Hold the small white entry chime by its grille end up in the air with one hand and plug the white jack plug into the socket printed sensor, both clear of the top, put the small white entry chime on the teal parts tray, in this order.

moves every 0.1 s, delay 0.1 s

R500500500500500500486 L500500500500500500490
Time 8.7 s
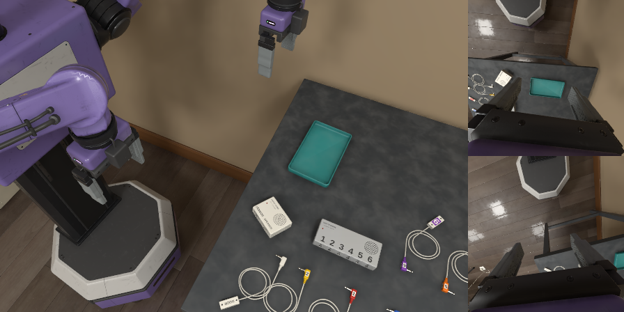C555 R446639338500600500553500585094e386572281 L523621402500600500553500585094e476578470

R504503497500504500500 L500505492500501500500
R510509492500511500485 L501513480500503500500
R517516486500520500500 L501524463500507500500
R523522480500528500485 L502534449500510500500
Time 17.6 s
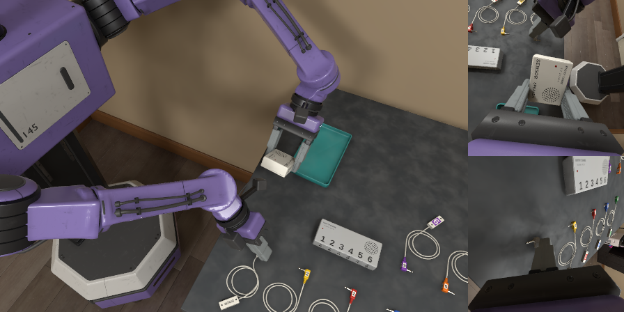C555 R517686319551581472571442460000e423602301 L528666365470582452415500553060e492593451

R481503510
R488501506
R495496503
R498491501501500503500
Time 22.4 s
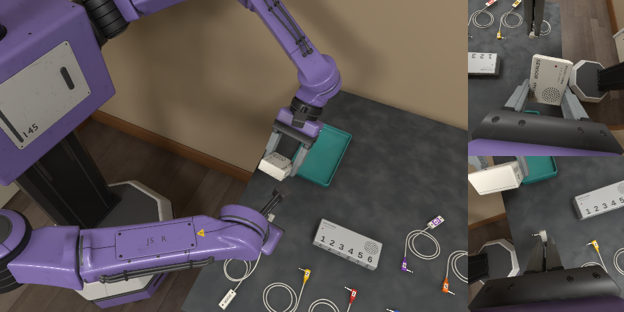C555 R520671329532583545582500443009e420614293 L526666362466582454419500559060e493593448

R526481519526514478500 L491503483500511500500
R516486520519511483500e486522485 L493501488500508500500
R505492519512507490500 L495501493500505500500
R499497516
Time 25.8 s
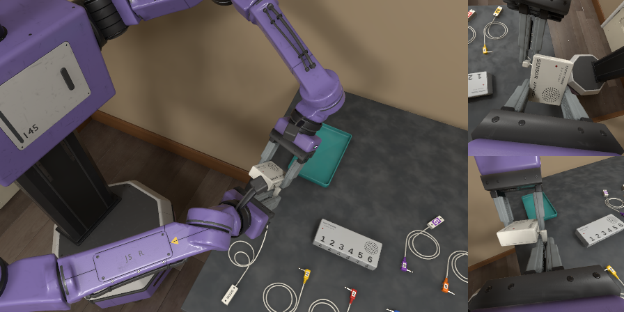C555 R523666343560556558572493431009e412624283 L523667357459582460430500572060e494596440

R498499507502497501500
R501499503503498503500
R503500501504499504500
R503500500504499504500
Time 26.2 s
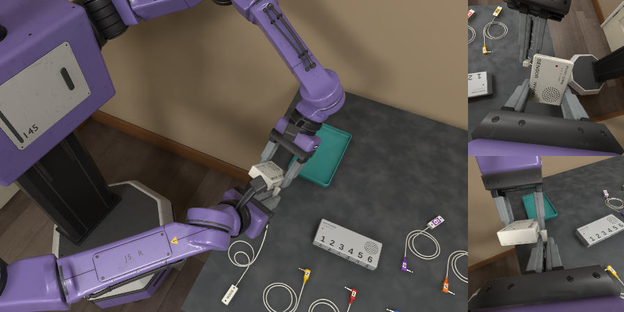C555 R523666342559556558573495432009e412624283 L523667357459582460429499571060e494596440

R503500500503500503500
hold
R501500501 L500499499
hold
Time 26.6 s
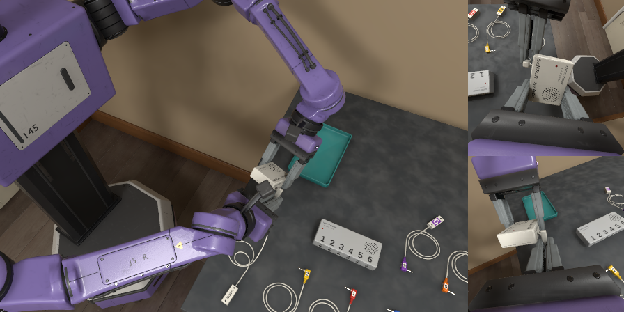C555 R524666342557556560573499431009e413625284 L523667356460582459428500569060e494596440

hold
R499500500501501500500
R499499499501502500510
R498499499500502500505
hold
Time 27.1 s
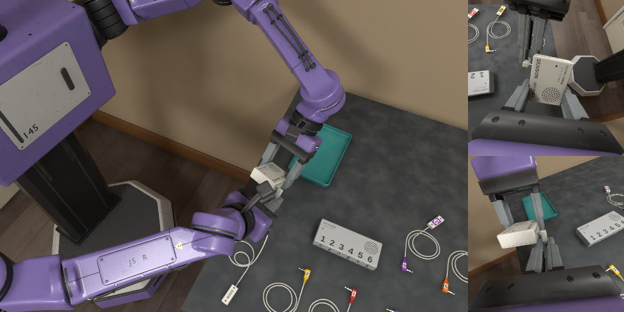C555 R524666342558555560572500430014e413625284 L523667356460582459428500569060e494596440

hold
R500500500
R501500501
R502500502
R502500502
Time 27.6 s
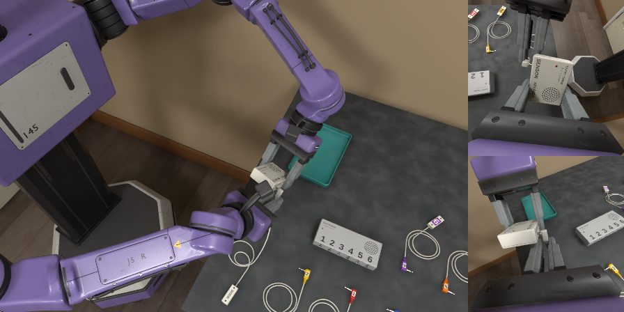C555 R524666342558556559571499430014e413625284 L523667356460582459428500569060e494596440

hold
R501500501
hold
R500500500500500500486
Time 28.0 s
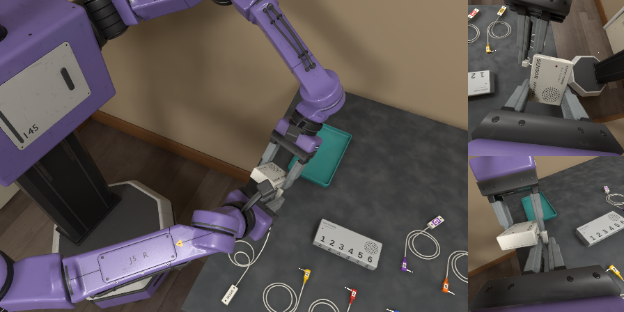C555 R524666342558556559572500430014e413625284 L523667356460582459428500569060e494596440

hold
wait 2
R499499502
R497499503498499498500
R496498505497498497500
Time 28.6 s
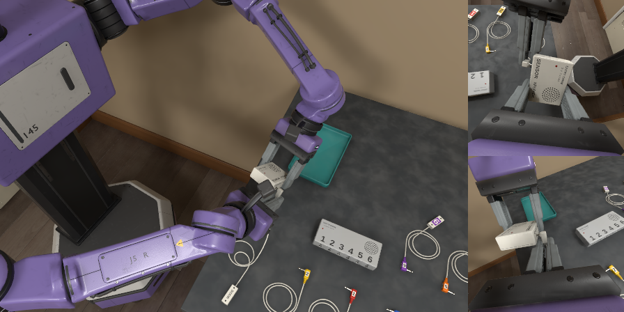C555 R524666342558556559571499430009e413624284 L523667356460582459428500570060e494596440

R494498506
R493498508498497498500
R493499509499497498500
R492499510499497498500
